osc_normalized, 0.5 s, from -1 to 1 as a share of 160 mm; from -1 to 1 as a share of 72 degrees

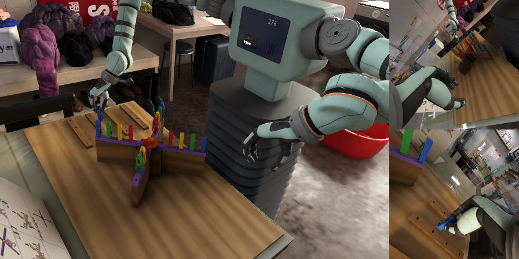R 473 -367 118, 0 0 -100, 100 -3 0, 5, tips 13 27 104, 13 52 106, 6 37 55. L 417 336 341, 0 -1 -100, -34 94 0, 31, tips 12 -18 104, 18 -61 105, 4 -62 105. Base. Camera 831 577 703, -56 -62 -55, -78 62 9

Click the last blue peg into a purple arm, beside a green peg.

[0.086, 0.490, 0.507, -0.002, 0.001, -0.112, 1.00, 0.000, 0.000, 0.000, 0.000, 0.000, 0.000, 0.000, 0.003, -0.009, 0.000, 0.000, 0.000, 0.000, 0.000, 0.000, 0.23, 0.000, 0.000, 0.000, 0.000, 0.000, 0.000, 0.000, 0.000, 0.000, 0.000, 0.000, 0.000]
